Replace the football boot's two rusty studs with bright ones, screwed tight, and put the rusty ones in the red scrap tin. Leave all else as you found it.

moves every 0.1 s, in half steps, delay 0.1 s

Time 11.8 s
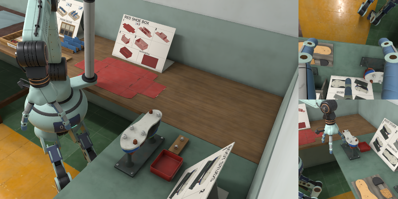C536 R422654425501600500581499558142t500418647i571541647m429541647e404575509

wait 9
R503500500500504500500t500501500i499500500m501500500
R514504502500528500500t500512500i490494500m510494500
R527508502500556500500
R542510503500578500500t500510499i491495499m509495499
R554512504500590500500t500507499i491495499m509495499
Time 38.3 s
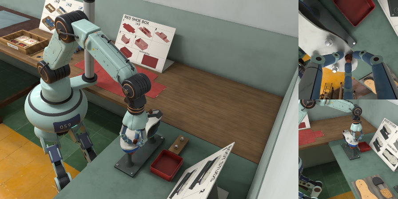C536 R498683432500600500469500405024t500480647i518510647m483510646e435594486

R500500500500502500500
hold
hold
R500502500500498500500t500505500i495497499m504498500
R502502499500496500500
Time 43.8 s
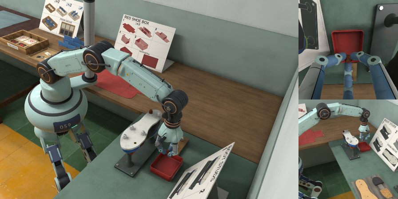C536 R531701435500600500455500589012t500486646i512507646m487506646e459621481

R492556483500496500500
R493562488499496498500
R496556495499496498500
R499544498
R500530500500498500500
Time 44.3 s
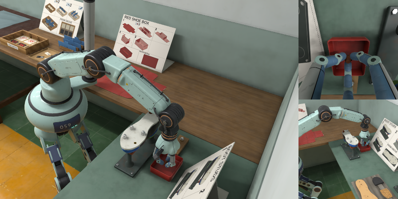C536 R530715432500600500452500588012t500486646i512507646m487506646e460626478

R500520500
hold
hold
hold
R500502500t500505497i494497497m505496497
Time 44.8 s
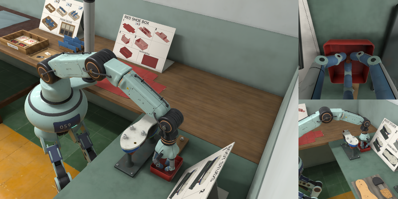C536 R530719432500600500452500587012t500486646i512507646m487506646e461628477

Rt500500501i499500500m501500500
R500500500t500498500i502501500m498501500
R500494500t500496500i503502500m497502500
R500476500i503502499m497502499
R501454502t500497500m498501500
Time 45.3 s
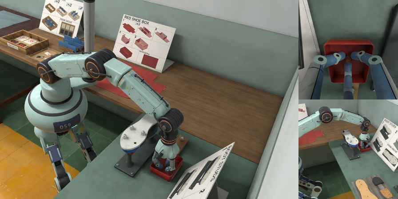C536 R530719432500600500452500587018t500483646i514508646m485508646e461628477

R502432503t500498500i502501500m498501500
R504416505t500498500i502501501m498501501
R508402514i502501501
R511398524m499501501
R519396538500502500500
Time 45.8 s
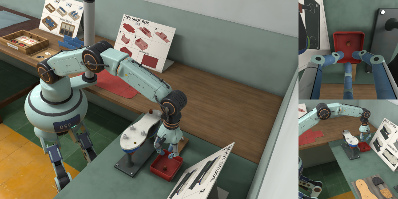C536 R531697434501600500451501587024t500479646i517510646m482510646e459621480

R528404549
R534416562501502502500
R541430574
R547456585
R551486590
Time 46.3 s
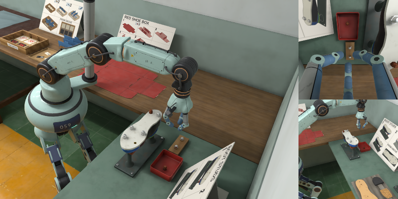C536 R540674451501600500453501588025t500479646i518510646m482510647e461616488

R548526586500502500500
R543560573
R530586553
R521600534
R513598520502502499500
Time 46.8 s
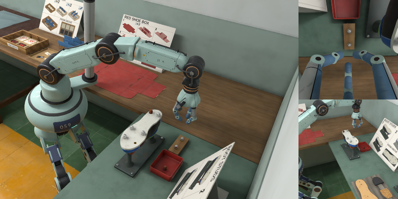C536 R551687470500600499453500588025t500479646i518510646m482510647e468620497

R507586512
R502570506
R501548502
R500526500
hold
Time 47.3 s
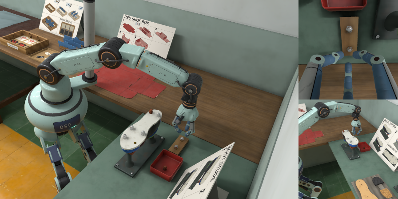C536 R552706472500600500454500589025t500479646i518510646m482510647e471625497

hold
hold
R498510501
R496522501
R496528501500498500500
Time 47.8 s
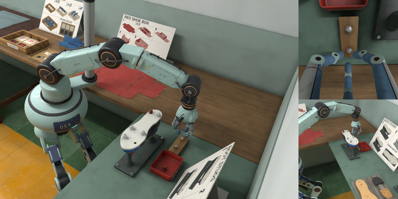C536 R552708473500600500454500589025t500479646i518510646m482510647e471625497

R497532500
R498530501500498500500
R498526501
R500520500500498500500
R500516500
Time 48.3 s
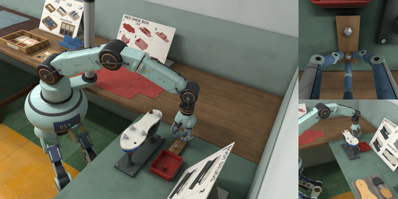C536 R551716473500600500453500588025t500479646i518510646m482510647e471626496

R500510500
R500506500
hold
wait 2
R500500500t500504500i496498500m505498500
R499502498
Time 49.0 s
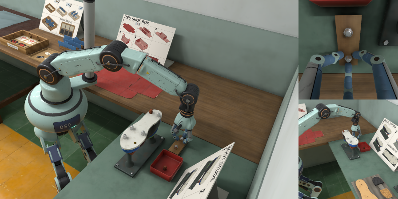C536 R551718473500600500453500588025t500479646i518510646m482510647e472628496

Rt500504500m505497500
Rt500504500i496498500m505497500
Rt500504500i496498500m505497500
Rt500504500i496498500m501499499
Rt500502499i496498498m504497497
Rt500506496i491495494m510494494
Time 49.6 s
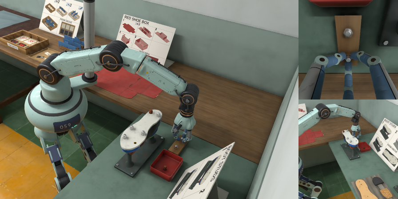C536 R551718473500600500453500588014t500485647i513508647m488507648e472627496

Rt500510494i487492491m515491491
hold
Ri488493493
R500494500
R500484500
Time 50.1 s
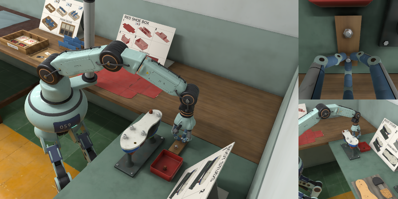C536 R551718472500600500453500588011t500486646i512507646m488506646e472628496

R500466500
R498448501
R498430501498498501500
R500414500
R500404500501498502500
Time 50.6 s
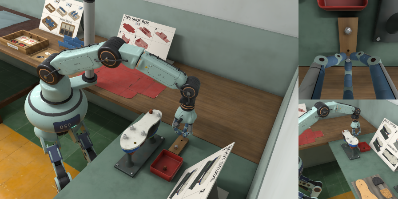C536 R551707472500600500452501588011t500486646i512507646m488506646e470623497

R496400498501496502500
R491400494
R482406486500498500500
R459426469500496500500
R438446452
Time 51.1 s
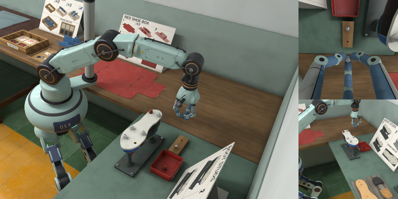C536 R549680471500600500450500586011t500486646i512507646m488506646e466616498

R424468443501496502500m514493493
R417486437
R417496437501498502500
R417498437498496501500
R417498437498496501500
